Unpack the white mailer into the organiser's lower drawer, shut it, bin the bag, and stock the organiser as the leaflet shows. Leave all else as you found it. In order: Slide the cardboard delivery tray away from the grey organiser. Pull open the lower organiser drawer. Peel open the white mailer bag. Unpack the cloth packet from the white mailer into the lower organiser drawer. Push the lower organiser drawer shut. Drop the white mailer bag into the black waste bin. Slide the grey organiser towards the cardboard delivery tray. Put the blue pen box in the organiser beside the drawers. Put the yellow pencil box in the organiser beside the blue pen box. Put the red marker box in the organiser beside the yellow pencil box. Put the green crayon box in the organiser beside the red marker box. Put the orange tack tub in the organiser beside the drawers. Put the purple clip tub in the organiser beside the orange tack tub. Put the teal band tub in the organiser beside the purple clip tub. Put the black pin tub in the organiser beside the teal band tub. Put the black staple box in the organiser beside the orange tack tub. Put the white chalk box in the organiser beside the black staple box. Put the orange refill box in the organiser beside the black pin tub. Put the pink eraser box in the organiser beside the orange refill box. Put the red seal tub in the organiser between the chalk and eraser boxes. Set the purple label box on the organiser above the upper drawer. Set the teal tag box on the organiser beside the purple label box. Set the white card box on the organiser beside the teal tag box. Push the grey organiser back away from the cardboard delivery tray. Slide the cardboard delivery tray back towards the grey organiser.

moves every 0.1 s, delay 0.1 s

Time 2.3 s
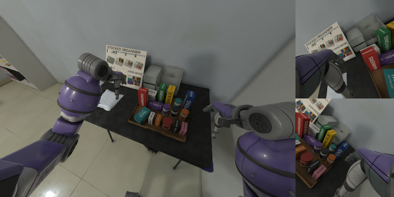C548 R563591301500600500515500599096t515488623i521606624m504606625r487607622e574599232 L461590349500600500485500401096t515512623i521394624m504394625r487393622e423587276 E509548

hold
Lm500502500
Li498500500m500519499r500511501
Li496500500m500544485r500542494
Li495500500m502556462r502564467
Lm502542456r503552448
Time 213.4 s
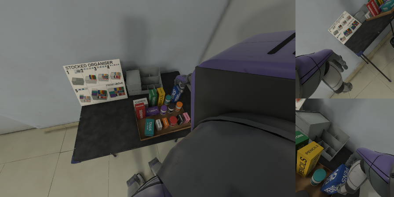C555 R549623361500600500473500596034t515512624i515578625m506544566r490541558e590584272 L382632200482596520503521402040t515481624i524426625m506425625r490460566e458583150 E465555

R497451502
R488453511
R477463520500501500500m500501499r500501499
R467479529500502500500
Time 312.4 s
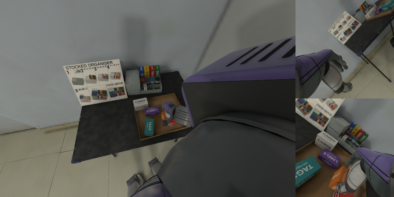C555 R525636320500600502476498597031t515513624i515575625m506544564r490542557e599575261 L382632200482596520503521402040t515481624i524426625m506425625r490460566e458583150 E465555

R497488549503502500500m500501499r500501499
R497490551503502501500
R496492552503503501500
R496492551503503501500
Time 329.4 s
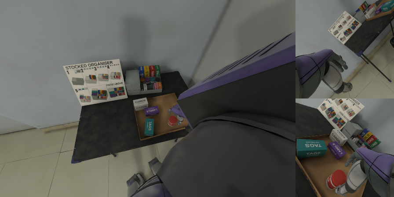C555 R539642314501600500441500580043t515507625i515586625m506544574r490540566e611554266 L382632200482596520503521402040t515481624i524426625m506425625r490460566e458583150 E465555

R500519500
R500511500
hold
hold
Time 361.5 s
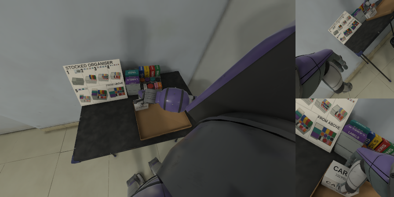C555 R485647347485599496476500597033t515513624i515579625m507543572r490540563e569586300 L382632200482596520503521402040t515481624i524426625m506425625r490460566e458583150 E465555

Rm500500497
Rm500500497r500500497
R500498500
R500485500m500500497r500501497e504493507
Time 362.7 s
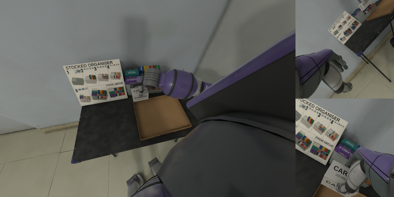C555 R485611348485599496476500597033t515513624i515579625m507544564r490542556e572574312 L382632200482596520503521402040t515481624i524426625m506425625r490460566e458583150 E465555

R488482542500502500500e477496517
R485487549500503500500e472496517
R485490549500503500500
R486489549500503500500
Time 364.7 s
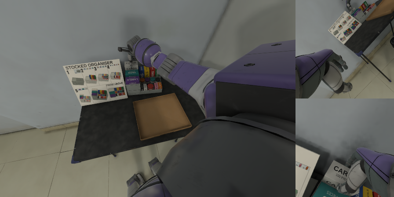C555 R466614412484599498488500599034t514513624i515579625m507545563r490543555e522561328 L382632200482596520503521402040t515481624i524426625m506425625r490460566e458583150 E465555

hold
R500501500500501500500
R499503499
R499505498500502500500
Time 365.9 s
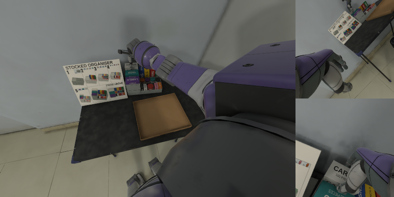C555 R465617411484599499490500599034t514513624i515579625m507545563r490543555e521562327 L382632200482596520503521402040t515481624i524426625m506425625r490460566e458583150 E465555

Rt500502500i500498500
R500501500t500499500i500501500
Rt500499500i500501500
Rt500498500i500502500
Rt500498500i500502500
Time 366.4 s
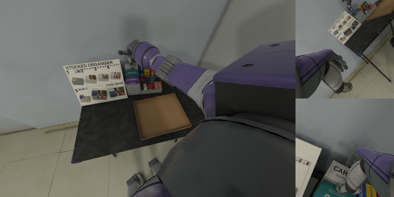C555 R465618411484599499490500599037t514511624i515581625m507545563r490543555e520562327 L382632200482596520503521402040t515481624i524426625m506425625r490460566e458583150 E465555

Rt500497500i500503500
Ri500503500m500499502r500499502
Rt500499500m500499505r500499505
Rm500499506r500499506
Rm500500506r500499505
Rm500500506r500499505
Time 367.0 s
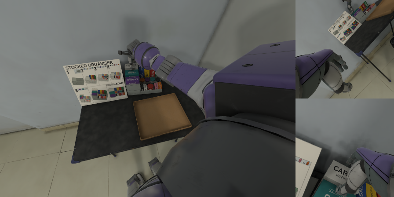C555 R465618411484599499490500599040t514509624i514584625m507544567r490542560e520562327 L382632200482596520503521402040t515481624i524426625m506425625r490460566e458583150 E465555

Rm500499505r500498504
Rr500499503
Rr500499502
R500498500t501503500i501498500m500500501
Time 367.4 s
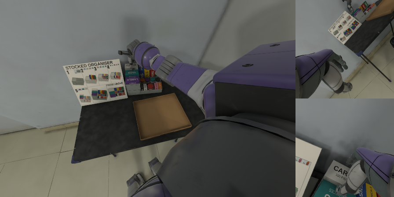C555 R465618411484599499490500599040t514509624i514584625m507543574r490540565e520562327 L382632200482596520503521402040t515481624i524426625m506425625r490460566e458583150 E465555

R502488498t501505500i501492500
R506478494i500490500
R518479484t500504500i500499500e540510501
R529487473500499499500t500504500i500504500
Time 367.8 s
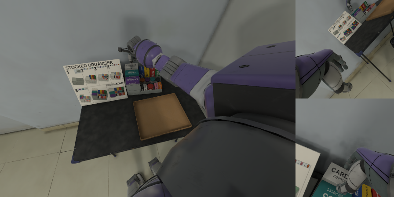C555 R467612409484599499490499599031t515513624i515576626m507543574r490540566e525563327 L382632200482596520503521402040t515481624i524426625m506425625r490460566e458583150 E465555

R534495468501493498500
R531502469502487497500t500504500
R525507474503484495500t500501500i500498500
R519509480504483495500t500504500i500493500m500500498r500500499
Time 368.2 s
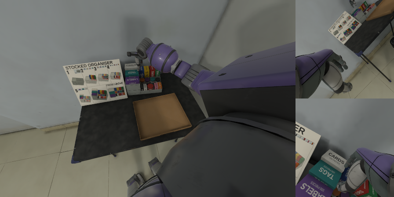C555 R481611397488599501478497597030t515517624i515582626m507543574r490540566e548569325 L382632200482596520503521402040t515481624i524426625m506425625r490460566e458583150 E465555

R516511483505482495500t500502500i500496500m499500500r500501500
R515511485505482495500i500495500
R513511487504482495500t500504500i500496500
R511511488504482494500t500500501i500498500
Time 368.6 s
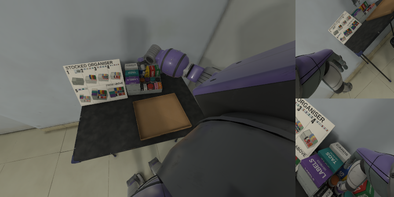C555 R488615390495600506453492588025t515519624i515576626m506543574r490541566e562569321 L382632200482596520503521402040t515481624i524426625m506425625r490460566e458583150 E465555

R511512488505483494500t500499500r500499500
R511511488505483495500t500498500
R511512489504483495500
R511513489505482495500
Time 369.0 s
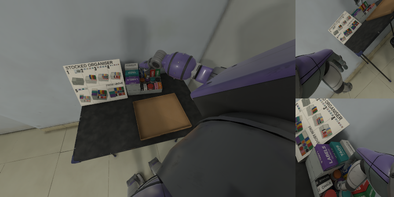C555 R494621384502599514429492570024t515519624i515575626m506543574r490540566e571566318 L382632200482596520503521402040t515481624i524426625m506425625r490460566e458583150 E465555

R510514489505482495500
R510515489504483495500
R510517489505483495500
R511520489505483495500
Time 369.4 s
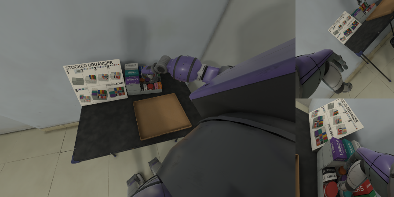C555 R498627380505597523412493547024t515519624i515575626m506543574r490540566e577563317 L382632200482596520503521402040t515481624i524426625m506425625r490460566e458583150 E465555

R511523489504483495500
R511527489504483495500
R510530490504485496500
R508531492504488496500
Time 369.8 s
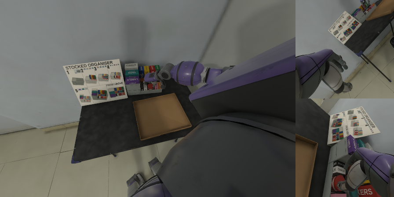C555 R502637376505595529404497527024t515519624i515575626m506543574r490540566e578562316 L382632200482596520503521402040t515481624i524426625m506425625r490460566e458583150 E465555

R505531494503491497500
R503530496502494498500e491508501
R502528498
R501523500
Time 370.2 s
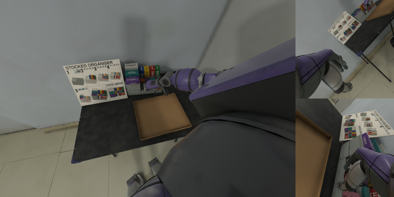C555 R504650374505594534401500515024t515519624i515575626m506543574r490540566e576565316 L382632200482596520503521402040t515481624i524426625m506425625r490460566e458583150 E465555

R500514503
R499505507
R499500509
R499500509500499500500
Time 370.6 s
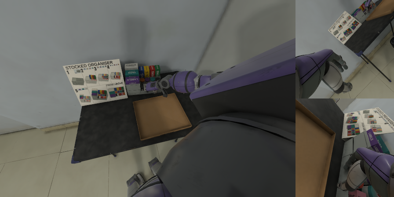C555 R504655376505594534401500515024t515519624i515574626m506543574r490540566e572568316 L382632200482596520503521402040t515481624i524426625m506425625r490460566e458583150 E465555

R500500511
R500500513
R500499514i498503500
R499499513
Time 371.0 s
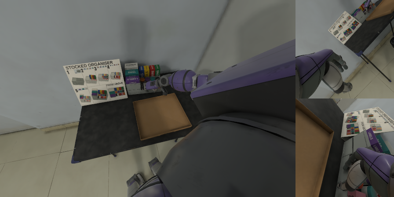C555 R504655379504594533401499514023t515519624i517571625m506543574r490540566e569569318 L382632200482596520503521402040t515481624i524426625m506425625r490460566e458583150 E465555

R500499510i497506500
R500499507
Ri496507501
Ri497507501
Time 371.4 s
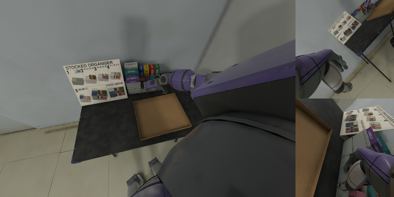C555 R504655381504594533401500514023t515519624i516571625m506543574r490540566e568570318 L382632200482596520503521402040t515481624i524426625m506425625r490460566e458583150 E465555

Ri497507501
Ri497507500
hold
Ri498505500
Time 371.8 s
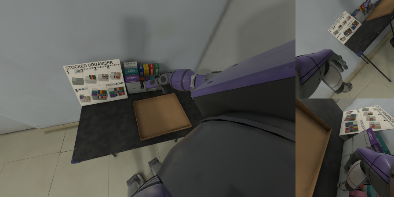C555 R504655382504594533401500514025t515519624i514575625m506543574r490540566e567570318 L382632200482596520503521402040t515481624i524426625m506425625r490460566e458583150 E465555

hold
Ri499502500
Ri500501500
hold
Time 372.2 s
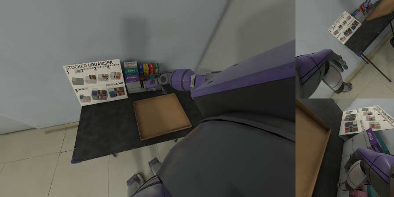C555 R504655382504594534401499514026t515519624i513578626m506543574r490540566e567570318 L382632200482596520503521402040t515481624i524426625m506425625r490460566e458583150 E465555

Ri501499500
Ri501497500
Ri501496500
R502499494500502500500
R505496483499504500500
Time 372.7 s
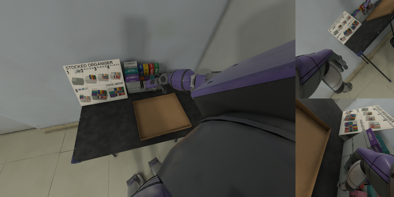C555 R504655381505594534401500515025t515519624i515575626m506543574r490540566e568569318 L382632200482596520503521402040t515481624i524426625m506425625r490460566e458583150 E465555

R506494475498507501500
R506496476496512502500
R505497481495517503500
R505498485495518503500
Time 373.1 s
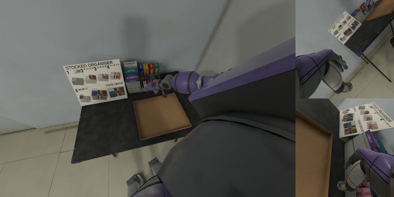C555 R507653371508596528405498532025t515519624i515575626m506543574r490540566e577569313 L382632200482596520503521402040t515481624i524426625m506425625r490460566e458583150 E465555

R505498486495518503500
R506498485495519503500
R506498485495518503500
R505498485495518503500
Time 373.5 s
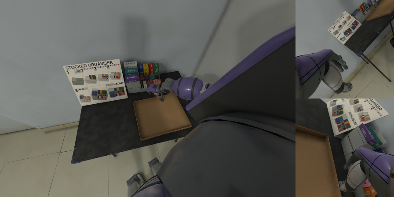C555 R509652365510598518417498556025t515519624i515575626m506543574r490540566e581574305 L382632200482596520503521402040t515481624i524426625m506425625r490460566e458583150 E465555

R506498485496518503500
R506498484496519503500
R506501485495517503500
R504508487496513502500
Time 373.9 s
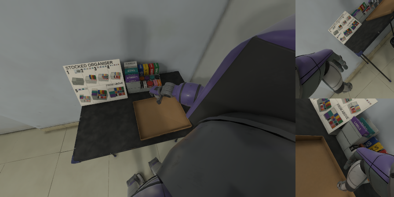C555 R512651358509599509436499577025t515519624i515575626m506543574r490540566e583578297 L382632200482596520503521402040t515481624i524426625m506425625r490460566e458583150 E465555

R503514491498509501500
R501518494
R500516500
R498509509
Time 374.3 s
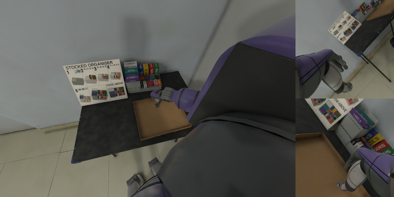C555 R513658355508599506442500582025t515519624i515575626m506543574r490540566e581583293 L382632200482596520503521402040t515481624i524426625m506425625r490460566e458583150 E465555

R496502516500500500500
R496500519
R496500518
R496500517
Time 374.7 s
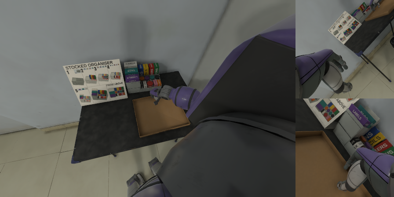C555 R511659361508599506442500582024t515519624i515574626m506543574r490540566e578583296 L382632200482596520503521402040t515481624i524426625m506425625r490460566e458583150 E465555

R497500513
R499500507
hold
hold
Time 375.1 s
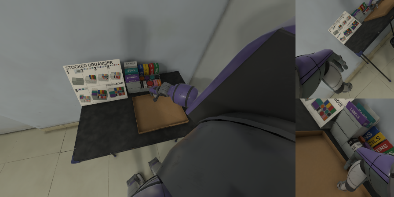C555 R510659366508599506442500582024t515519624i515574626m506543574r490540566e575583299 L382632200482596520503521402040t515481624i524426625m506425625r490460566e458583150 E465555

R501489493t500498500i500502500
R503477486t500492500i500508500
R504467482t500487500i500513500
R504461482t500483500i500517500
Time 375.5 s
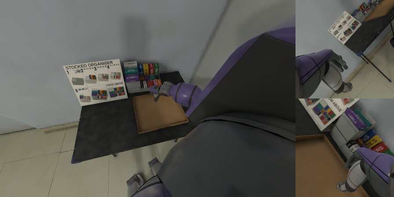C555 R511652362508599506442500582031t515515624i515579626m506543574r490540566e579581298 L382632200482596520503521402040t515481624i524426625m506425625r490460566e458583150 E465555

R504457481t500487500e524475503
R504458481
R504458482
R504459483i500501500
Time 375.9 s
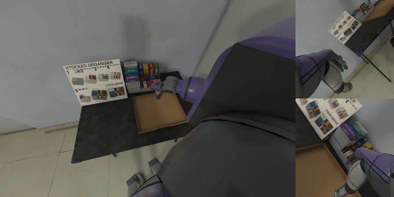C555 R513634354508599507442499582053t515500624i515593626m506543574r490540566e589572298 L382632200482596520503521402040t515481624i524426625m506425625r490460566e458583150 E465555

R503468487
R502479491
R501489495
hold
